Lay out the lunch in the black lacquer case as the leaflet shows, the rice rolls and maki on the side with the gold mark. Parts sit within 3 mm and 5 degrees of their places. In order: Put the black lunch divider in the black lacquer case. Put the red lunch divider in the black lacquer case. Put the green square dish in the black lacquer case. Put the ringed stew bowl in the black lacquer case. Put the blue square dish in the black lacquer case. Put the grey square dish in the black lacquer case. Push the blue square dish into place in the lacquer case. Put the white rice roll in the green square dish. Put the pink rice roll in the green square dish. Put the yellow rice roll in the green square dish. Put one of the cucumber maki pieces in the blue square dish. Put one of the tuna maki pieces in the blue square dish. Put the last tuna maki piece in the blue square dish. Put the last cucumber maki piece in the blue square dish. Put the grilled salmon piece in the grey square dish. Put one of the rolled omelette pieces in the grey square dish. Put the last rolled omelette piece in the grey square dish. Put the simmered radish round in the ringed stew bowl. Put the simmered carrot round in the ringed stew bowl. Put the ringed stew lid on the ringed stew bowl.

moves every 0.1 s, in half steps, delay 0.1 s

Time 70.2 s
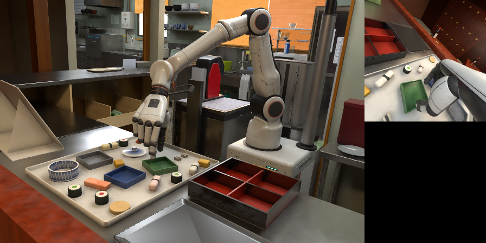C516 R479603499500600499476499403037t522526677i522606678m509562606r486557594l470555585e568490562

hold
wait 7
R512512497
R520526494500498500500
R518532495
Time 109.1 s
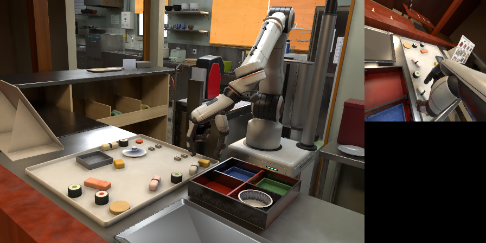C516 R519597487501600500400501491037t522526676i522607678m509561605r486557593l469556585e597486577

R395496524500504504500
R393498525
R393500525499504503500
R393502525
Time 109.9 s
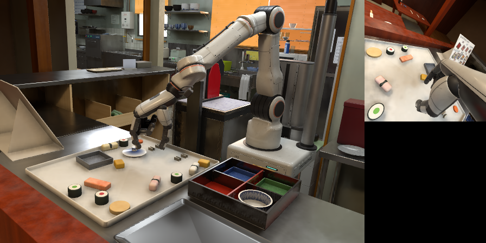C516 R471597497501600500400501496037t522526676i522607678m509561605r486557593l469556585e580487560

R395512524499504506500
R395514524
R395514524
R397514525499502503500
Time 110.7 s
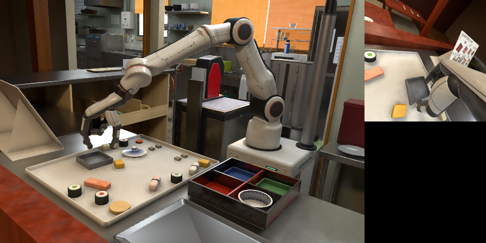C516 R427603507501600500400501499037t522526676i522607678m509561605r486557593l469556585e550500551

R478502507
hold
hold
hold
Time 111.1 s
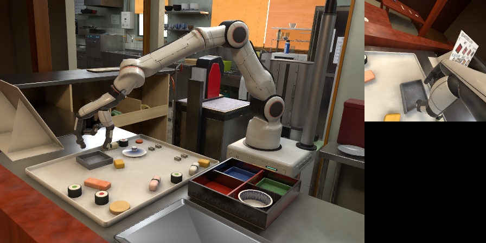C516 R423603508499600500400499499037t522526676i522607678m509561605r486557593l469556585e546502551

hold
R502498499
hold
R503496498
hold
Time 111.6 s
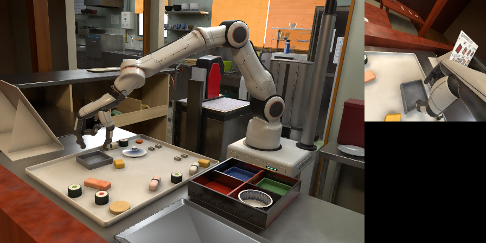C516 R423603508499600500400499500037t522526676i522607678m509561605r486557593l469556585e546502550

hold
hold
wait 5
R501512490
R501526483498500501500
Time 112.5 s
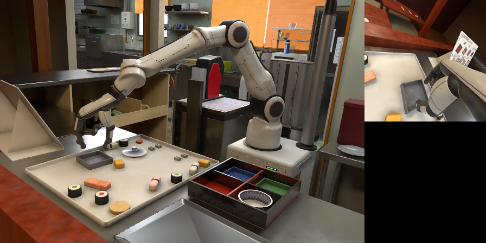C516 R423603507499600500400499500037t522526676i522607678m509561605r486557593l469556585e546502550

R500532486
R502530496t500496500i500503500
R503526501t500495500i500505500
R501524502t500497500i500503500
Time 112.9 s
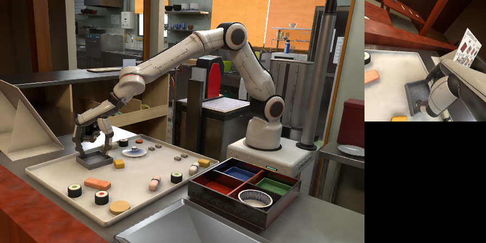C516 R423610504499600500400499499038t522525676i522608678m509561605r486557593l469556585e544504548

R503514501t500494500i500506500
Rt500489500i500512500
R506496501t500482500i500520500
Rt500479500i500522500
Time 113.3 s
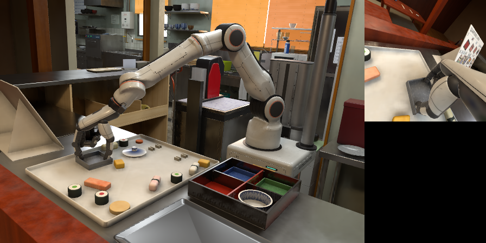C516 R423614504499600499400499499044t522522676i522612678m509561605r486557593l469556585e543505548

R506498501t499476500i499525499
Rt499472499i499527498
R506498501t499468498i499530497
Rt499465497i499532496
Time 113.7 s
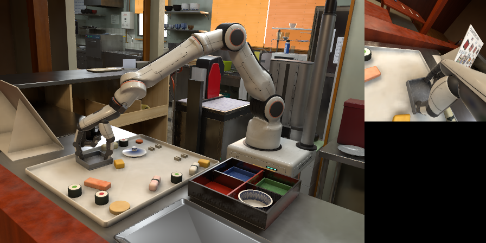C516 R424613504499600499400499500043t522523677i522613679m509561605r486557593l469556585e543505548

R506500501t499462496i499535495
R506500501t499459495i499538494
Rt500456495i499541494
Rt501453493i499544493
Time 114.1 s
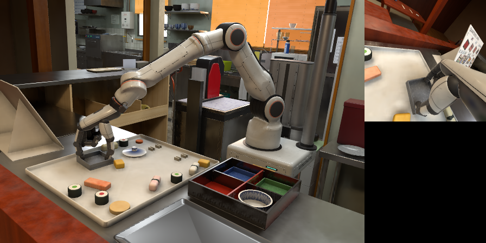C516 R424613505499600499400499500044t522522677i522613679m509561605r486557593l469556585e544505548

Rt500451492i498546492
Rt500453492i499549490
Rt501455492i498552489
R503498501t502458493
R503476501t504460494i499551489
R506452498t505463495
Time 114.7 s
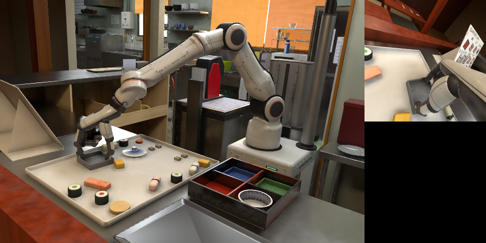C516 R424613504499600499400499499044t523522677i522613679m509561605r486557593l469556585e544505548

R532440487t504465495
R562446475500498500500t502466495
R584462464
R595476459502498499500t498464498
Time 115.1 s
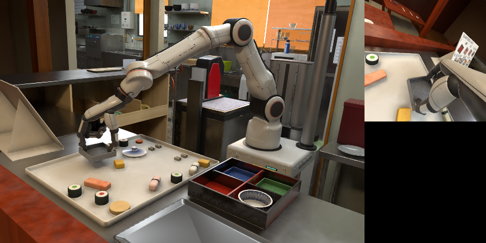C516 R431603502498600499400498499041t526529675i522621678m509561605r486557593l469556585e551499550

R603484457t500463499i498542490
R601484458499498498500t499462499
R601486458499496498500
R601488458501496497500t500461499
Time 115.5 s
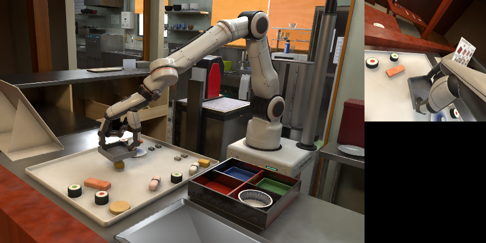C516 R452599492498600499400498498040t525532674i521625678m509561605r486557593l469556585e565493552

R601490458
R601490458501498497500
R603494457
R601496458501496497500
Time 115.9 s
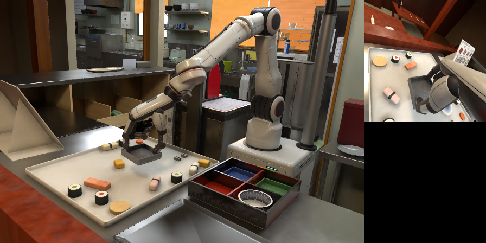C516 R474596483497600499400497496040t525532674i521625679m509561605r486557593l469556585e577489555

R601500458
R601502458500496496500
R603504457
R603506457
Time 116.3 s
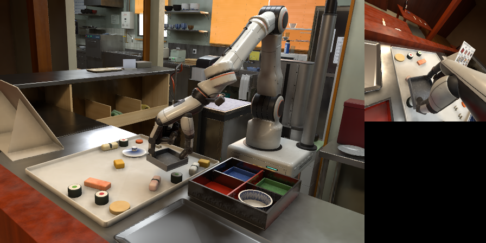C516 R496596474498600499400498494040t525532674i521625679m509561605r486557593l469556585e584487557

R602506455499496498500
R598508457i499539490
R591508461
R584506464500498496500
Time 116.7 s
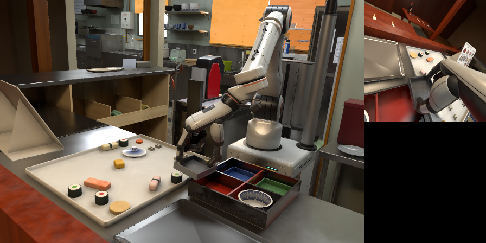C516 R518598464497600499400497492040t525532674i521625679m509561605r486557593l469556585e588487557

R564504474
R545502481i500538490
R522500491501498497500
Ri499538490
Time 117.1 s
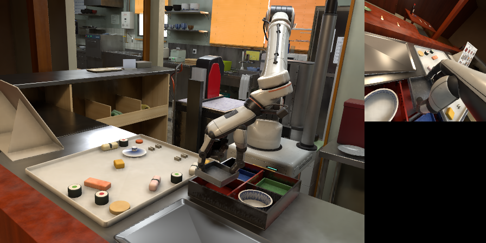C516 R533599458498600499400498492040t525532674i521625679m509561605r486557593l469556585e590487555

hold
R499500503
R501498502499500498500
Ri499537490
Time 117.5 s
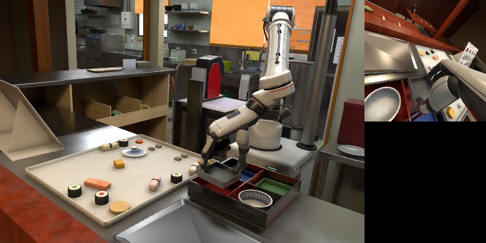C516 R533599458499600499400499491040t525532674i522625679m509561605r486557593l469556585e590487555

hold
R499498503
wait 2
R497516499500498500500i499538490
R494534499
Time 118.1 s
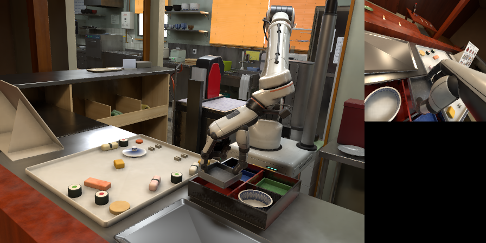C516 R534600457499600499400499491040t525531674i522624678m509561605r486557593l469556585e589487554

R494544502i498539490
R497540502500500500500
R498532501
R497522502i499540490
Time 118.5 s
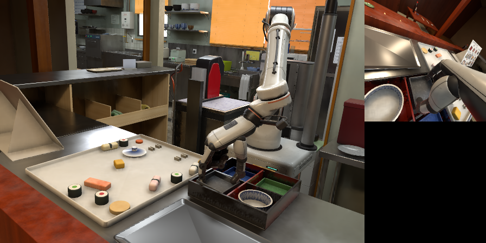C516 R533608457500600500401500490040t525531674i521624678m509561605r486557593l469556585e588488550

R497516502
R497514502
Rt501461499
Rt501461499
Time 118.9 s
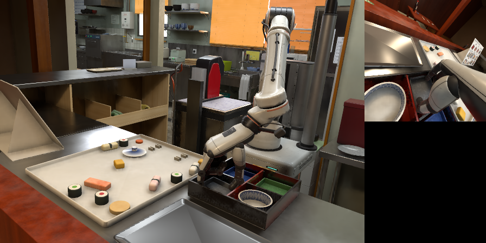C516 R532613457500600500401500490040t525531674i521624678m509561605r486557593l469556585e587489547

R499504503501500502500
hold
Rt498472501i499517497
R497502502t497480503i500501500
R495502503t497483503i500497500
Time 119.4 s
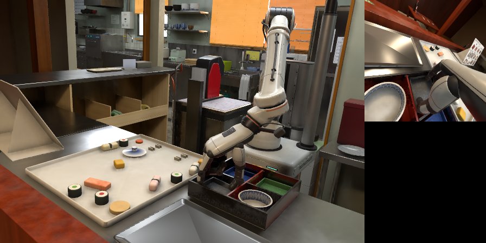C516 R532613457500600500401500490040t525531674i521623678m509561605r486557593l469556585e587489547

Rt497488502i500496500
R498502504t498494501i500499500
R497502502t499500500i500493499m500500498r500500498l501500498
R495500503t499503500i500492500m500499495r500500496l501501496
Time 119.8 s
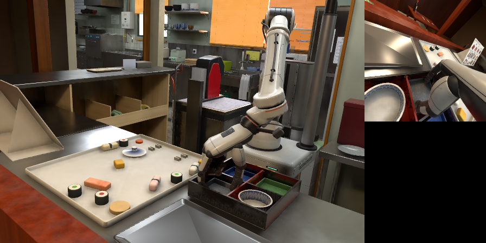C516 R531613457500600500401500490043t523523677i522613678m509562605r486557593l470556584e587489547

R495500503t499501500i500495500r500500496
R496498500t499494500i499506500m500501502r499500503l500500502
Rr499500503l500500503
Ri500505500r500500503
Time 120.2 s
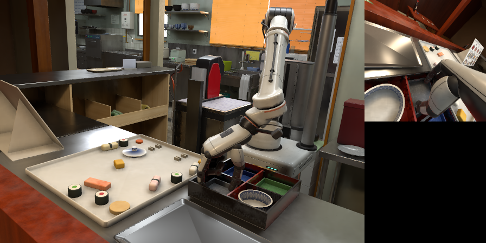C516 R530613457499600500401499490044t522522676i521611678m509561603r486557592l470556583e587489547

Rt500496500i500504500r500500501l500499501
Rt500495500i500505500
R499498503
R499496506t500494500i500506500
R497496507499498498500t500502500i500498500
R499494506t500504500i500496500
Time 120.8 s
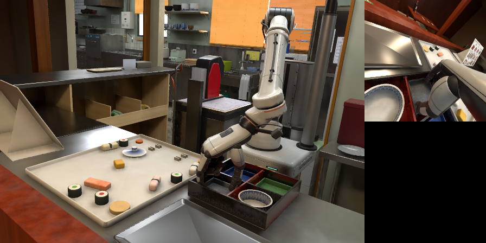C516 R530613457500600500401500490044t522521676i522612678m509562605r486557594l469555585e587489547

hold
R501492502
R501492502t500508500i501493500m500500497r500501497l501501497
Rt500501500i500498500m500499500r500501500l501500500
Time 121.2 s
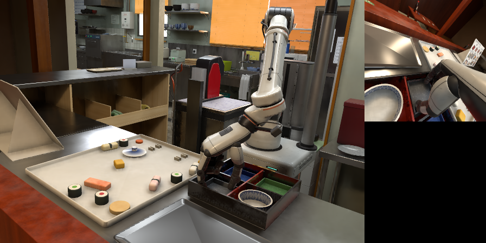C516 R530612457500600500401500489039t522525676i522608678m509562605r486557594l469555585e587489548

R499498503t500506499i500494499m500499499r500500498l501500499
Rt499497500i499503500m500500502r500500502l500500501
Rl500500501
hold
hold
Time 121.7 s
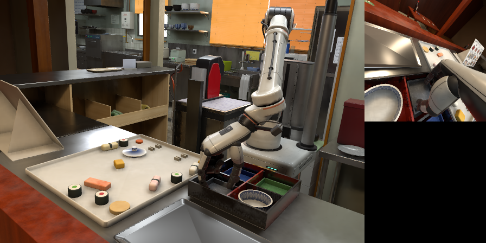C516 R530612457500600500401500489035t521527676i521606678m509562605r486557593l470556584e587489548

R498500504
R499500506
hold
hold
hold
